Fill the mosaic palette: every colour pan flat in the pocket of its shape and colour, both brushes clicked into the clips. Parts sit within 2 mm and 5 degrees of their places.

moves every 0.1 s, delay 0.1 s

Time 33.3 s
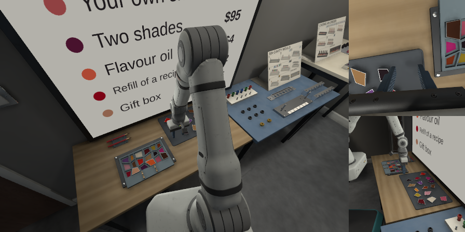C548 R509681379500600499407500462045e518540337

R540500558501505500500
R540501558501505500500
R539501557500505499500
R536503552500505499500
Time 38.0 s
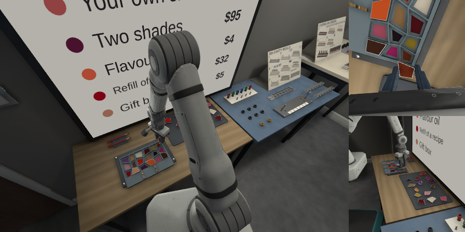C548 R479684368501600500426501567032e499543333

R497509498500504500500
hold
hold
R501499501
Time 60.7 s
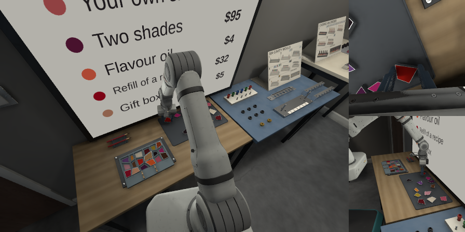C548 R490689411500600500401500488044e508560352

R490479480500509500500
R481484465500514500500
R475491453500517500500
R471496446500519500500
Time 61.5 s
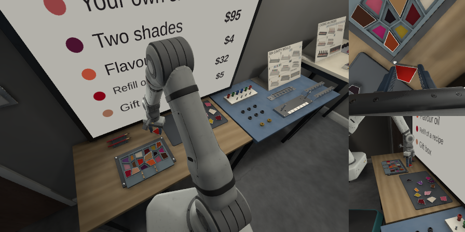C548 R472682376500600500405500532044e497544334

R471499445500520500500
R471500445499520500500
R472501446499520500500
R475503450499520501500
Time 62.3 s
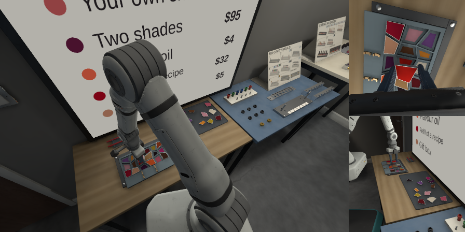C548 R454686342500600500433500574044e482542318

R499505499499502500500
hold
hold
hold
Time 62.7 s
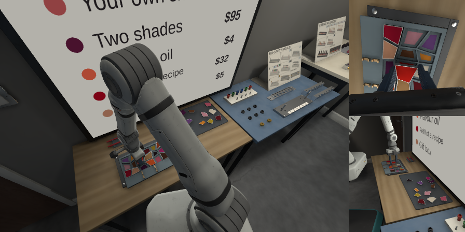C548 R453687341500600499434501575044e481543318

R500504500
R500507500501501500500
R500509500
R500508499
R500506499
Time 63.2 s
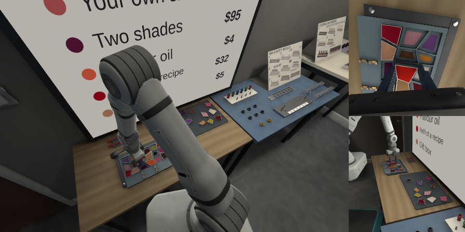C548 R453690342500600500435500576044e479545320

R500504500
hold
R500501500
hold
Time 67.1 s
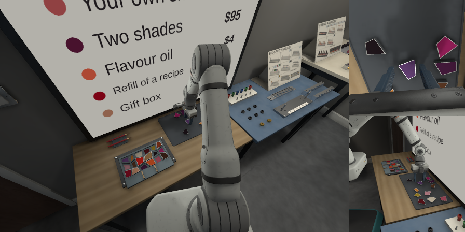C548 R524689410500600500459500591052e528556354

R500510500
hold
R500501500
hold
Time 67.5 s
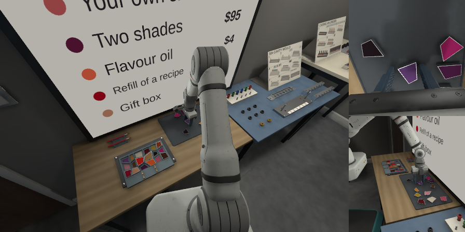C548 R524692410500600500459500591052e528558355

hold
R500500500500500501460
R500500500500500501460
R500500500500500500460
R500500500500500500460
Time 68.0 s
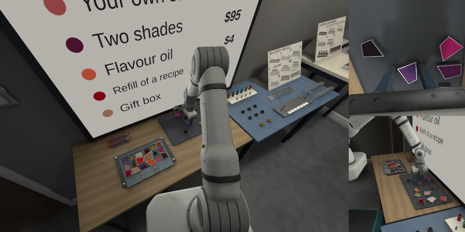C548 R524692410500600500459500591045e528558355

R500500500500500500460
hold
R500495500
R500487500
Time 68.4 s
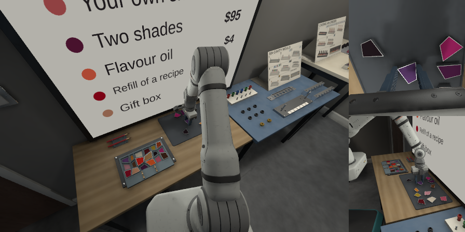C548 R524692410500600500459500591038e528558355

R495480496500495500500
R487477490500487500500
R474481480500475500500
R460487470500465500500
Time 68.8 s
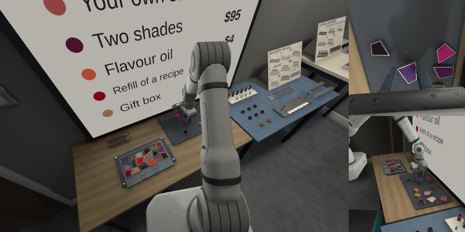C548 R519683406500600500444500583038e525551349

R451494463499459500500
R448497461499457500500
R448499461500457500500
R448500461500457500500
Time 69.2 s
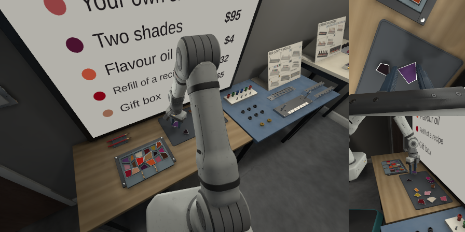C548 R501682393500600500411500545038e516546343

R448500461500457500500
R449500461499457500500
R449500461499457501500
R448500461499457501500
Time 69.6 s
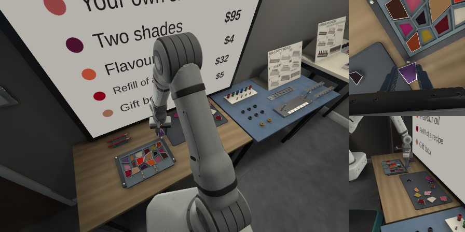C548 R480682377501600500401501486038e503543336

R448500461500457500500
R448499461500457500500
R448499461500457500500
R448500462499457501500
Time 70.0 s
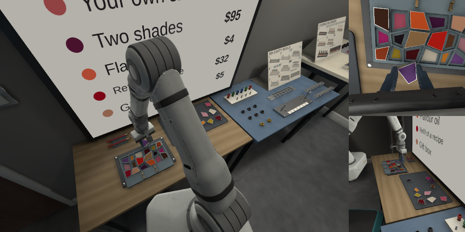C548 R457682360501600500432501427038e488542324

R450502464499457501500
R455504467499457501500
R466508475500462500500
R480514485500470500500
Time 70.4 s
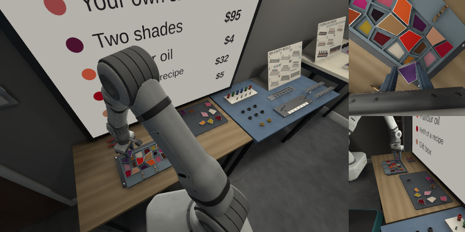C548 R440683347500600500478500403038e479544318

R492515494500480500500
R498509498
hold
R500499500
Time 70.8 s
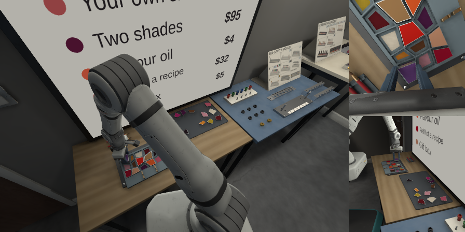C548 R437687345501600500501500400038e474548317

hold
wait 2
R500503500
R499507500499500500500
R499509500
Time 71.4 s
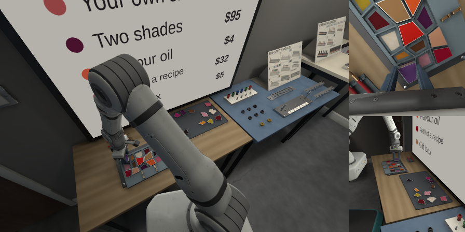C548 R437688345500600500501500400038e474548317

R500508500
R501506500
R501504500
R500503500
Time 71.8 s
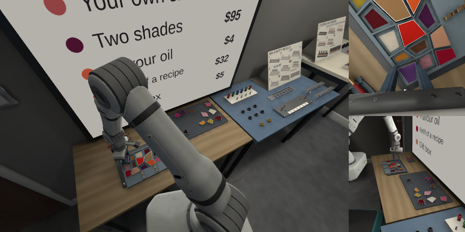C548 R437691345501600499501499400038e472550319

hold
hold
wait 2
R500500500500500500510
R500500500500500500509
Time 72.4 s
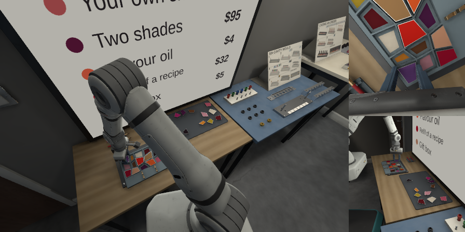C548 R437692345500600499501499400038e472551319

hold
hold
R500496500
R500488500
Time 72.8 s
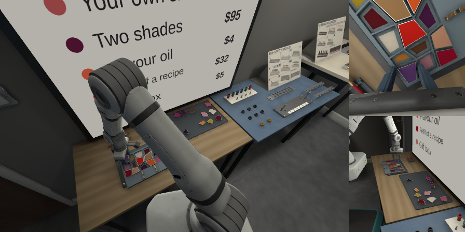C548 R437692345500600499501499400047e472551319

R504481503500501500500
R510477510500503500500
R519480523501505501500
R530485537501507501500
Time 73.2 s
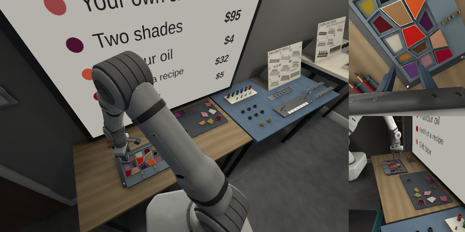C548 R439684348500600500498500400047e476546318

R538492545501508501500
R541497548501508501500
R541500548501508501500
R541500548501508500500
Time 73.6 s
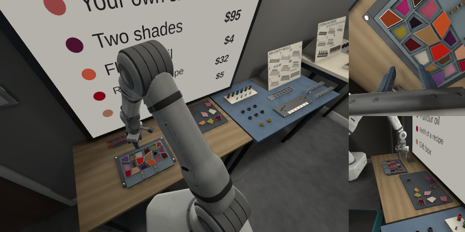C548 R454681365498600501488501401047e486544325

R541500549501509500500
R541500549501509500500
R541500548501509501500
R541500548502508501500
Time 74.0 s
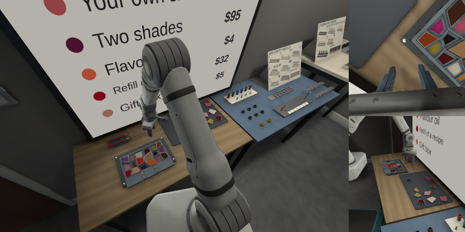C548 R471681385498600502476501403047e497546336

R541500548502508501500
R541500548502508500500
R541500547501509500500
R542500545501509500500
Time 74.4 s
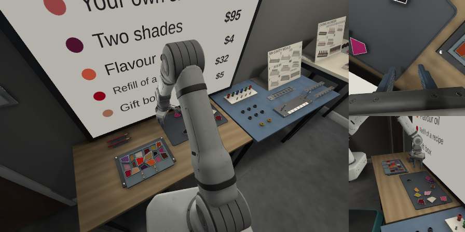C548 R489681406497600504463502407047e510552347

R542502541502509500500
R538505536502508500500
R527509529502507500500
R513515522501506501500
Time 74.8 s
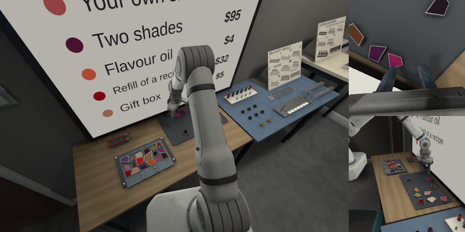C548 R504683421496600506453503412047e518558354

R503515514501504500500
R499509507
hold
hold
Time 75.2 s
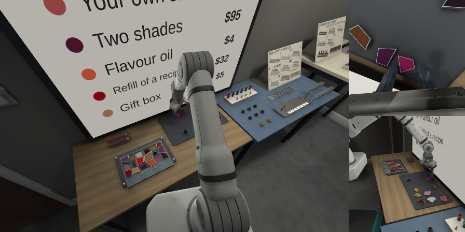C548 R505687425497600507450504414047e518563357

hold
R500505499
R500509499
R500512499
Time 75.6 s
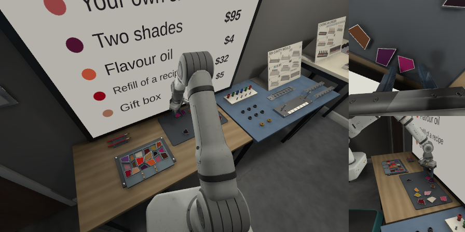C548 R505689425497600507450504414047e518563357

R500510500
hold
hold
hold
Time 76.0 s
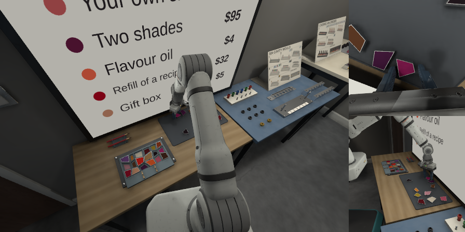C548 R505692425497600507450504414047e518565358

R500500500
hold
R500500500500500500460
R500500500500500500460
R500500500500500500460
hold
R500499499500500500462
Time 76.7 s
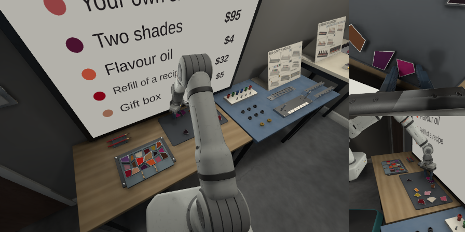C548 R505692425497600507450504414035e518565358

hold
R500495500
R500487500
R498480495500502500500
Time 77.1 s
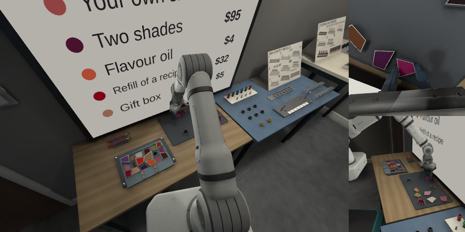C548 R505690425497600507450504414034e518564357

R495477484500505500500
R489481469500508500500
R484487453500510500500
R480493443500512500500
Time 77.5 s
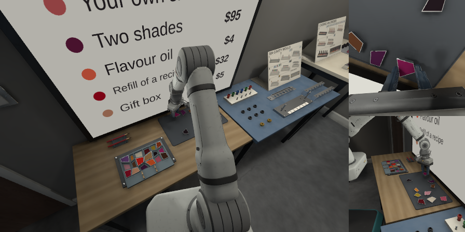C548 R502683417497600507443505418034e517557352

R479497439500513500500
R478499438499513501500
R478500438499513501500
R478500439499513500500
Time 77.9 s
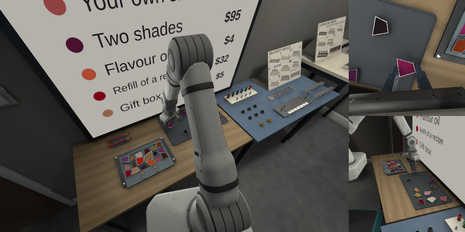C548 R493682392498600508429504429034e511546341

R479500439499513500500
R480502442500513500500
R482504447500513500500
R486509460499512500500
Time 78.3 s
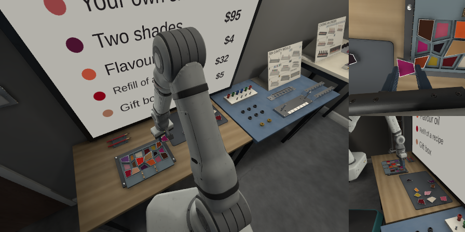C548 R485682369500600509418505443034e504539331

R492514476499510501500
R497515489499506501500
hold
R499502500500501500500
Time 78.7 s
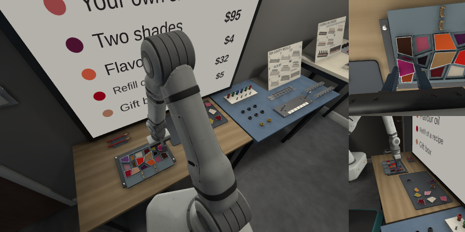C548 R482687359500600507412504453034e498540329

hold
hold
R500504500
R501507500500499499500
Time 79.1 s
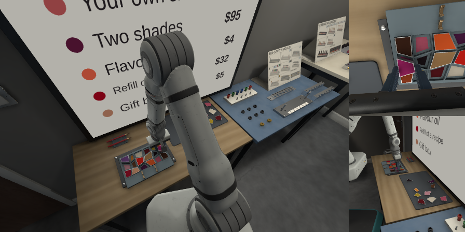C548 R482687360501600508411504454034e498541330

R501508500
R500507500
R500505500
R500504500
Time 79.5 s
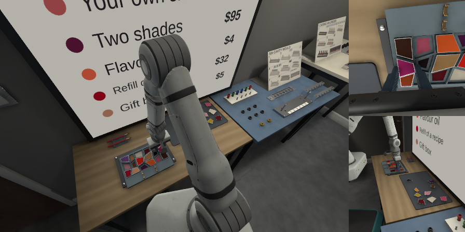C548 R482691360501600508412505453034e496543332

hold
hold
hold
R500500500500500500527
hold
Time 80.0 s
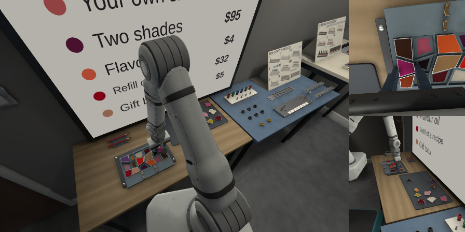C548 R482691360501600508412505453034e496544332

hold
hold
hold
hold
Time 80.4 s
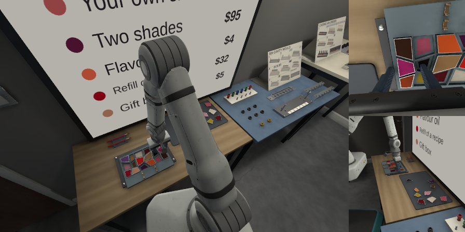C548 R482691360501600508412505453061e496544332

R500495500
R500488500
R505481503500503500500
R513477511499506500500
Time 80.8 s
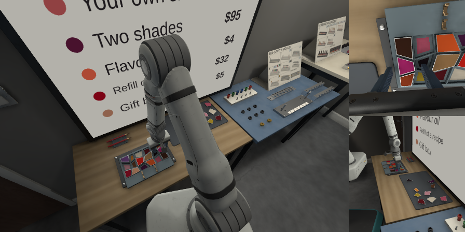C548 R482688360501600508412505453061e498541330

R526480523499511500500
R540487535499515500500
R550494542499518500500
R553498546499519500500
